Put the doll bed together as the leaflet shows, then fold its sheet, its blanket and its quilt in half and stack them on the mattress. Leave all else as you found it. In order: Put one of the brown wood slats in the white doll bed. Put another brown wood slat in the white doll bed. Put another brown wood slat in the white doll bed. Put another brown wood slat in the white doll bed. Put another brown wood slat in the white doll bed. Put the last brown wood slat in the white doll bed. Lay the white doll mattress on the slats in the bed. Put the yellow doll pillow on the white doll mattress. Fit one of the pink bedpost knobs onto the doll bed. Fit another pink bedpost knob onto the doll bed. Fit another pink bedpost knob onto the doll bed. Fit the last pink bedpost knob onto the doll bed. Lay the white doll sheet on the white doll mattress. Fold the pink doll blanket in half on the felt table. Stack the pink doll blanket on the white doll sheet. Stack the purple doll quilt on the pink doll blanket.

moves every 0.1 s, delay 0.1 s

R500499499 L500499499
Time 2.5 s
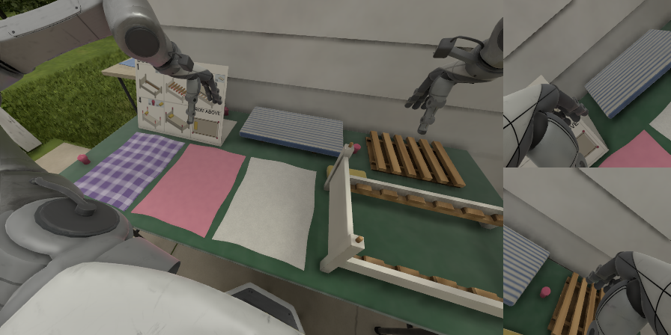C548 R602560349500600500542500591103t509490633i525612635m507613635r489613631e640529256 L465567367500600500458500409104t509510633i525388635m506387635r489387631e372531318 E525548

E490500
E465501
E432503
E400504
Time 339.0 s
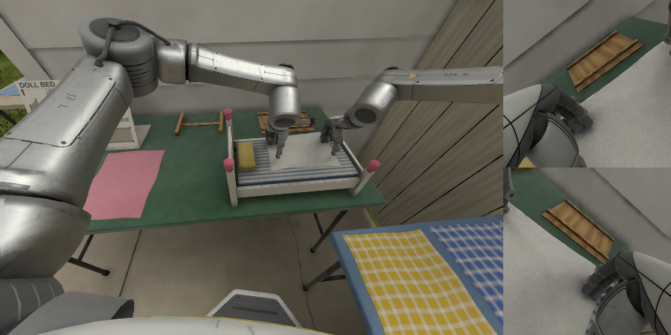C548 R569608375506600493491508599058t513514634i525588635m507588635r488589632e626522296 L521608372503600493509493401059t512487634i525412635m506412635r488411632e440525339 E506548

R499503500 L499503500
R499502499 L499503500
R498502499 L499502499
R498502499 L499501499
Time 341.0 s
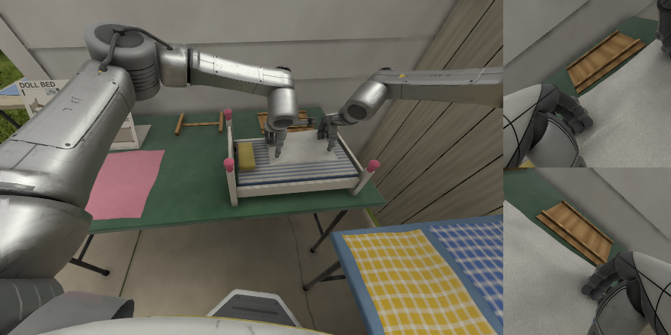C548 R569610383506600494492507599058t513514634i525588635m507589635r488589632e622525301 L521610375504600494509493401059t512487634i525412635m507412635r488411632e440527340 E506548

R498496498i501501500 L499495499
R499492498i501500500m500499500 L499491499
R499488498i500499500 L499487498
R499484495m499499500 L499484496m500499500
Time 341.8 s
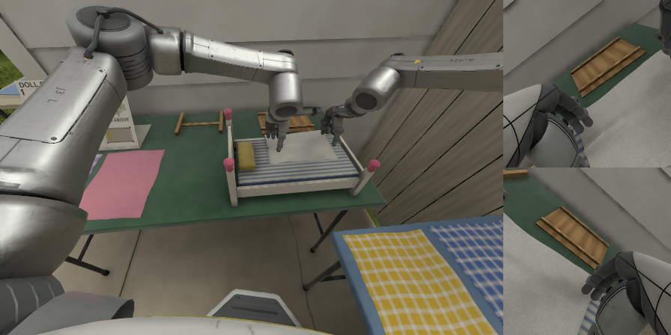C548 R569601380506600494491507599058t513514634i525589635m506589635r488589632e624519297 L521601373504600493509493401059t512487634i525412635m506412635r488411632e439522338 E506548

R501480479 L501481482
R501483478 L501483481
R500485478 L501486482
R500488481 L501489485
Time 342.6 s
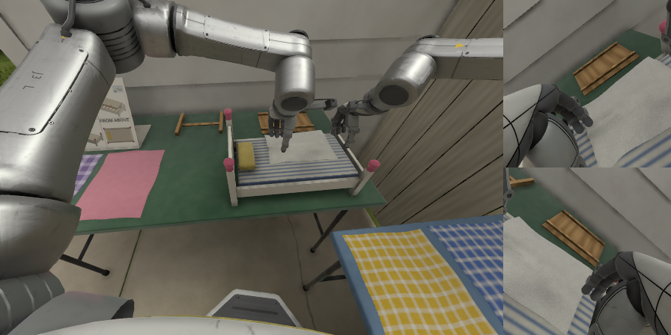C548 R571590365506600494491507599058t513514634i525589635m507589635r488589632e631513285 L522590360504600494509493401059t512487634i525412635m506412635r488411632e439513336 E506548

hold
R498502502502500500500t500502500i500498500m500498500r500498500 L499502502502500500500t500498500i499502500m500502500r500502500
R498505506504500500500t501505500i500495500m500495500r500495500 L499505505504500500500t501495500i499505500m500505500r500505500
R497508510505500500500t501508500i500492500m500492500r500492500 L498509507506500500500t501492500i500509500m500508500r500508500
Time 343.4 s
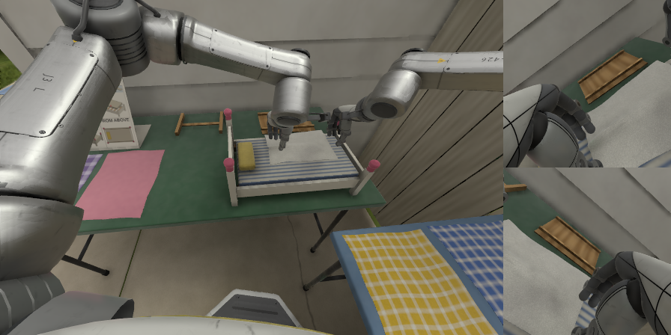C548 R570595371505600504491497600035t514525634i525576636m507576635r488577632e630516288 L522595366503600505509505400036t514476634i525424635m506424635r488423632e441515336 E506548

R496513515509500501500t500502501i500497500m500497500r500496500 L497515511509500500500t500498500i500503500m500503500r500504500
R497513514508500501500t500499500e495511511 L497514511508500500500t500498500
R497513513508500500500t500504498i500496499m500497499 L497514509507500500500t500497499i500503499m500502499
R497511509506500500500t500502500i500499500m500499500 L498512506505500500500t500500501i500501500m500501500
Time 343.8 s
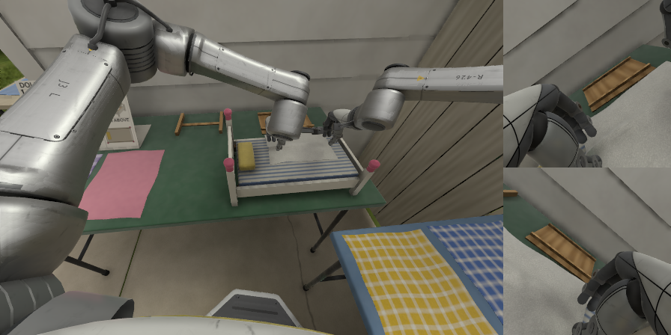C548 R569602380504598517492483598023t515530634i525570636m507570635r488570632e628520292 L521603373503598519508518402024t515470634i525430635m506430635r488430632e443518337 E506548

R498511505504500500500 L499510503503500500500t500499500
R499509503503500500500m500501500 L499508501502500500500t500493498i500504499m500502499
R499509500 L499508499t500499500i500499500m500499500
R499507499 L499507499m500499501
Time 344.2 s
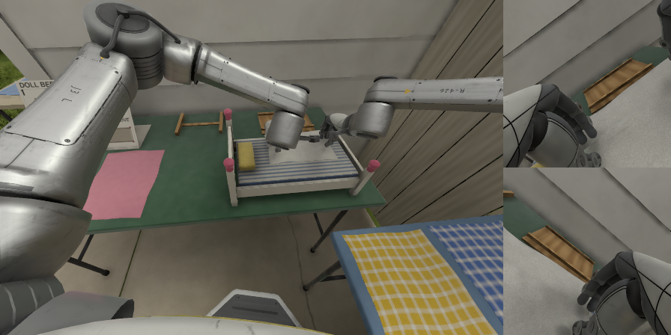C548 R568607383503597522491478597021t515532635i525569636m507569635r488570632e628525294 L521607374503597523508522403017t516465633i525433635m506432634r488430632e445521338 E506548

R499506499 L499505499m500499501
R499505499 L499504499
R499503499 L499503499
R499504499
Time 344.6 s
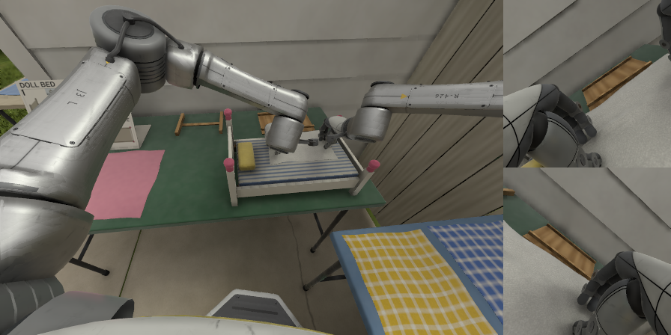C548 R568609383503597523491478597021t515532635i525569636m507570635r488570632e628527295 L521610374503597523508523403021t516467634i525430635m506430636r488430632e446523339 E506548

L499502499t500503500
R498502497t499496500 L498502498t499504501
R499502495t499493501 L499501496
R500502492t498491501 L499500492t499507502i500501500
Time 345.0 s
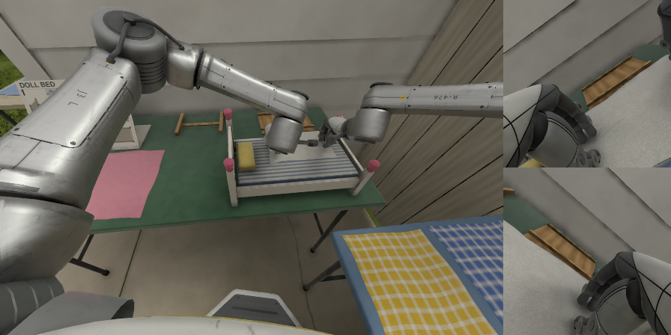C548 R568610382503597523491478597015t517538633i525569636m507570635r488570632e628527295 L521610374503597523508523403017t516463633i525430635m506430636r488430632e446523339 E506548

R500501489t498489502 L500500489t498509502
R500501486t498488502 L501501488t498510502
R501501485t498488503 L501501486t498510502
R501501484t498489502 L500501486t498511502
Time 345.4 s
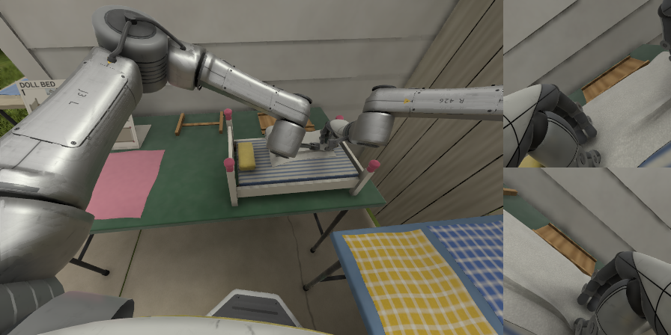C548 R569610378503597523491478597018t516535633i525569636m507570635r488570632e630527293 L521610370503597523508523403018t516465634i525431635m506430636r488430632e447523339 E506548

R501502484t498489502 L500501486
R501502486t498489502 L500501487t498510502
R501502488 L500501489t498510502
R500502490t498489502 L500502491t498510501
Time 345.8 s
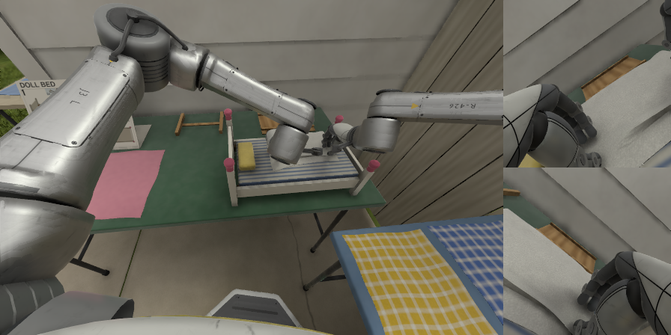C548 R569610373503597523491477597020t516533634i525569636m507570635r488570632e632527290 L522610366503597523508523403021t516467634i525431635m506430636r488430632e448522338 E506548

R500502493t498489502 L500502494
R500500496 L500499496
R500498497 L500496497
R500494497 L499493498
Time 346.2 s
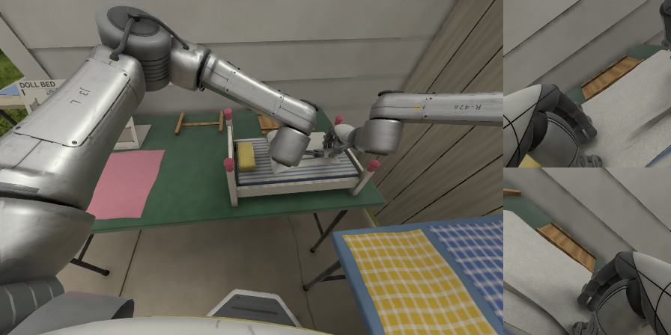C548 R569610371503597523492478597022t515531634i525569636m507570635r488570632e633526288 L522610364503597523508523403023t515470634i525431635m506430636r488430632e449522338 E506548

R500490498 L499489499
R499484498498500500500t500501500e497488499 L499484499498500500500t501495500
R498480498496500500500t501507499e496484499 L499481499496500499500t501493499
R498479497495500500500t501508499e497485498 L498480499495500499500t501493499
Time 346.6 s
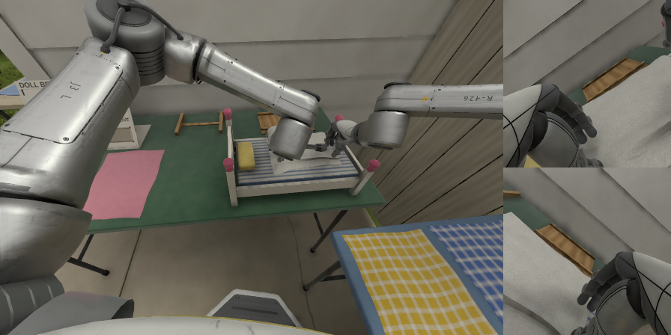C548 R569604370503598521492480598029t514524636i525569636m507570635r488570632e633523287 L522604363503598521508520402027t514474635i525431635m506430636r488430632e447519337 E506548

R499479496495500500500t501506499 L499479497495500499500
R500480495495500500500 L499479496495500499500
R500481494495500500500 L500481496495500499500
R500482494495500500500 L500483496495500499500
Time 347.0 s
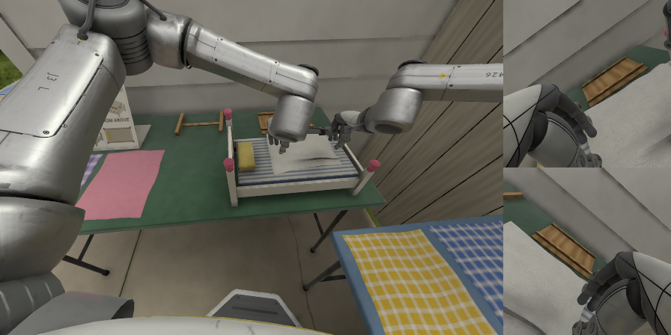C548 R570596368503599513492487599022t515531634i525569636m507570635r488570632e632517285 L522596362504599513509513401022t515469634i525431635m506430636r488430632e443514336 E506548

R500485494495500500500 L499486496495500499500
R499489495494500500500 L499489496495500499500
R499492496495500500500 L499491497495500499500
R499495497497500500500
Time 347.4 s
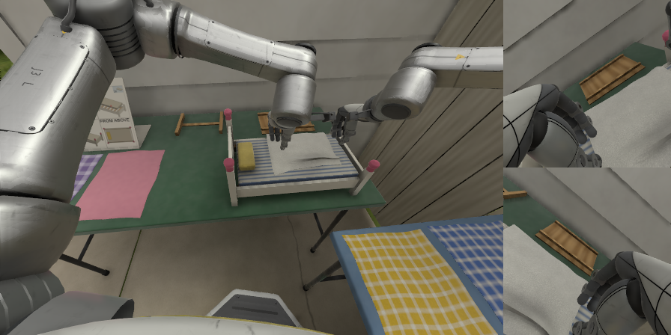C548 R570591366503600505492495600022t515531634i525569636m507570635r488570632e632514283 L522591360506600506509505401022t515469634i525431635m506430636r488430632e440511335 E506548

hold
hold
hold
R499503499501500500500 L499503498501500500500
R499508498503500500500 L499508496502500500500
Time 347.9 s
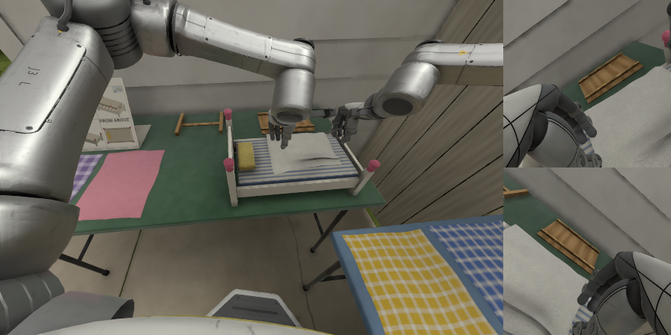C548 R570590365503600503492497600022t515531634i525569636m507570635r488570632e632513283 L522590360506600504509504400022t515469634i525431635m506430636r488430632e439511335 E506548

R499513497504500499500 L499513495504500501500
R499516496505500499500 L499516495505500501500
R499518496505500500500 L500518494505500501500
R499519496505500500500 L500519493505500501500
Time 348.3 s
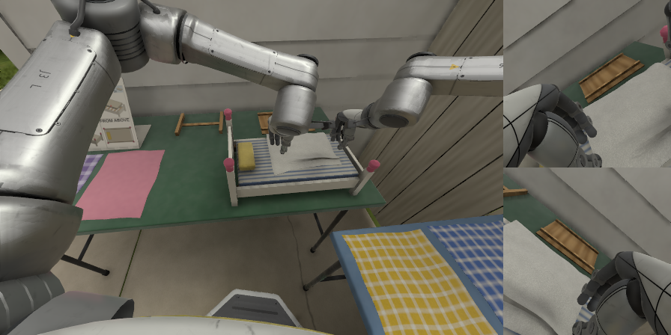C548 R570596365504600509492492599022t515531634i525569636m507570635r488570632e633515283 L522595359505599509509509401022t515469634i525431635m506430636r488430632e442513336 E506548

R499518496505500500500 L499518494505500501500
R499516496504500499500e500509505 L499517494504500501500
R499514497503500499500e499507505 L499514496503500500500
R499512498502500500500e499508505 L499512497502500500500
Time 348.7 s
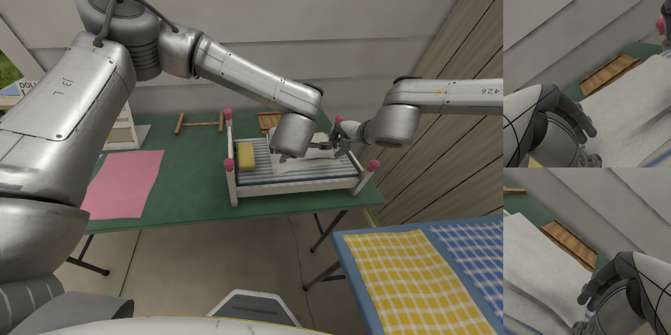C548 R570604364504599516492485598022t515531634i525569636m507570635r488570632e634520284 L522604357504599516509516402022t515469634i525431635m506430636r488430632e447517337 E506548

R499510499 L499510498
R499508499 L499508499
R499506499 L499507499
R499504499 L499505499
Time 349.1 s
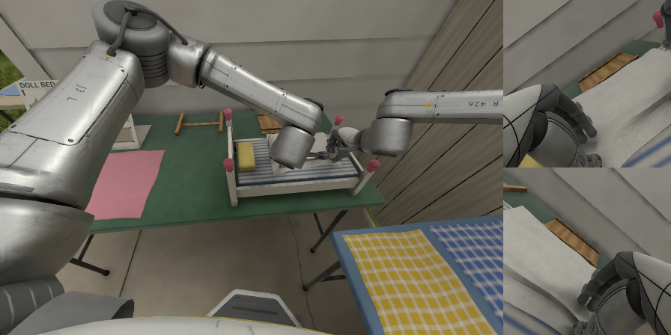C548 R570609364503598517492483598022t515531634i525569636m507570635r488570632e634523285 L522609357503598518508517402022t515469634i525431635m506430636r488430632e449520338 E506548

R499503499 L499503499
R499503499 L499503499
hold
R499504499 L499502500
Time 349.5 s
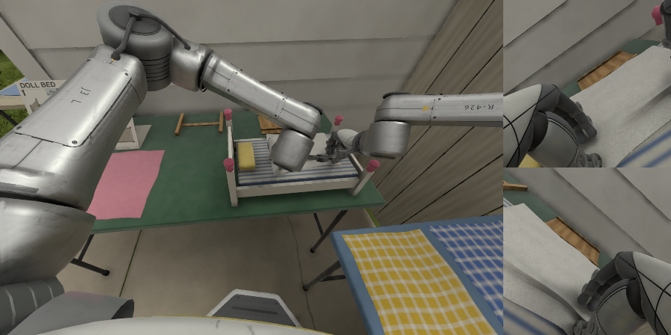C548 R570610364504598517492483598021t516532634i525569636m507570635r488570632e634524286 L523610357503598518508517402021t516468634i525431635m506430636r488430632e450522338 E506548

R499504498 L499502499
R499503496 L499502498
R499503493 L500502495
R500503490t499496501 L500502492t499503501
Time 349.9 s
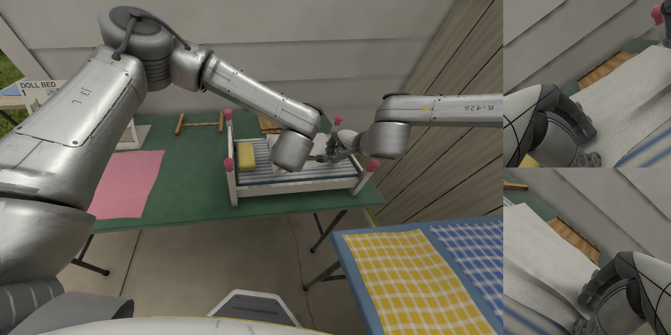C548 R570610364504598517492483598019t516534634i525569636m507570635r488570632e634524286 L523611356504598518508517402020t516467634i525431635m506430636r488430632e450522339 E506548

R500502486 L500501490
R500501483t498491502 L500501488t499507502
R501501483t498489502 L501501487t498509502
R501502484t498488503 L501501487t498510502
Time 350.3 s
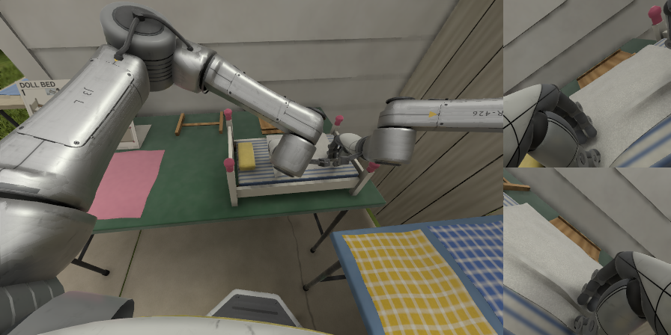C548 R571611358504598517492483598015t517538633i525569636m507570635r488570632e636524283 L523611353504598518509517402016t516463633i525431635m506430636r488430632e451522338 E506548

R501502485t498488503 L500501488t498511502
R500502487t498487503 L500501490t498511502
R500502490t498487502 L500501493t498512502
R500502492t498486502 L500501495t498512502
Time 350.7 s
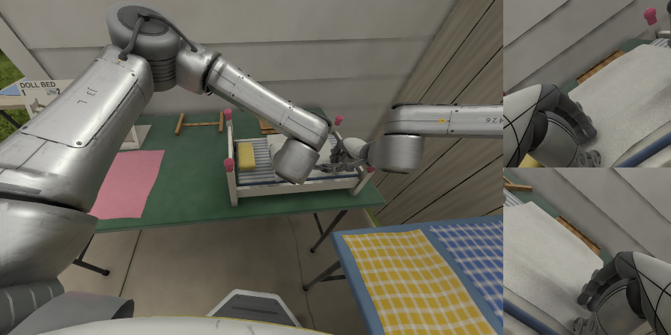C548 R571610353504598518492483598017t516536634i525569636m507570635r488570632e638524280 L524611348504598518509518402018t516465633i525431635m506430636r488430632e453522338 E506548

R500501495 L499499496t498512502
R500498497t498487502 L499497497t498512502
R500494498 L499493498t498510502
R499490499 L499489499
